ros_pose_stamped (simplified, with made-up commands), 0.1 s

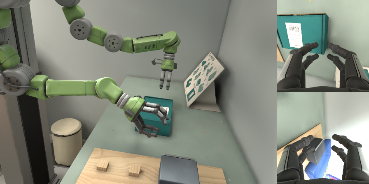R 589 -170 965, 89 -16 -43, 42 -7 90, 50, tips 18 -33 147, 18 33 146, -18 33 147, -18 -33 146. L 598 233 963, -2 -25 -97, 5 97 -25, 24, tips 18 20 146, 18 -20 146, -18 -19 146, -18 21 147. Base. Camera 573 -813 1381, -10 91 -41, 99 14 7
right_pose: {position: {x: 0.5893, y: -0.1697, z: 0.9648}, orientation: {x: 0.646, y: 0.544, z: 0.343, w: 0.411}}
right_gripper: {position: 0.0499}
right_thumb: {thumb_x: 0.0180, thumb_y: -0.0327, thumb_z: 0.1469}
right_index: {index_x: 0.0184, index_y: 0.0332, index_z: 0.1465}
right_middle: {middle_x: -0.0184, middle_y: 0.0330, middle_z: 0.1468}
right_ring: {ring_x: -0.0184, ring_y: -0.0327, ring_z: 0.1464}
left_pose: {position: {x: 0.5976, y: 0.2333, z: 0.9625}, orientation: {x: -0.026, y: -0.992, z: 0.125, w: 0.008}}
left_gripper: {position: 0.0239}
left_thumb: {thumb_x: 0.0185, thumb_y: 0.0201, thumb_z: 0.1464}
left_index: {index_x: 0.0184, index_y: -0.0197, index_z: 0.1464}
left_middle: {middle_x: -0.0184, middle_y: -0.0195, middle_z: 0.1463}
left_ring: {ring_x: -0.0184, ring_y: 0.0207, ring_z: 0.1468}
base: {forward: 0.0000, left: 0.0000, turn_left: 0.000}

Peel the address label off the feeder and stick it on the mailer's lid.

right_pose: {position: {x: 0.5891, y: -0.1693, z: 0.9649}, orientation: {x: 0.646, y: 0.543, z: 0.343, w: 0.412}}
right_gripper: {position: 0.0498}
right_thumb: {thumb_x: 0.0180, thumb_y: -0.0329, thumb_z: 0.1469}
right_index: {index_x: 0.0184, index_y: 0.0334, index_z: 0.1464}
right_middle: {middle_x: -0.0184, middle_y: 0.0332, middle_z: 0.1468}
right_ring: {ring_x: -0.0184, ring_y: -0.0328, ring_z: 0.1463}
left_pose: {position: {x: 0.6030, y: 0.2498, z: 0.9646}, orientation: {x: -0.026, y: -0.992, z: 0.125, w: 0.005}}
left_gripper: {position: 0.0238}
left_thumb: {thumb_x: 0.0187, thumb_y: 0.0201, thumb_z: 0.1464}
left_index: {index_x: 0.0184, index_y: -0.0198, index_z: 0.1464}
left_middle: {middle_x: -0.0184, middle_y: -0.0187, middle_z: 0.1462}
left_ring: {ring_x: -0.0184, ring_y: 0.0209, ring_z: 0.1467}
